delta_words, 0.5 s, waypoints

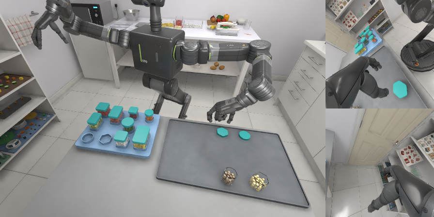R -531 273 802, 0 100 0, -77 0 -63, 96, tips 15 -12 123, 21 106 124, 4 106 125, -13 107 122, -28 104 102. L 267 532 544, -1 100 0, 98 1 -19, 65, tips 15 -7 125, 23 -87 125, 6 -87 125, -10 -40 66, -21 -40 59. Base. Camera 644, 0 65 76, 100 0 0

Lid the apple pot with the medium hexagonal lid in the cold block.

R right 0t500500500 L right 40 down 25 away 10 tipaway 0 open 1t500500500m501500500r500500500l500500500 B500500500
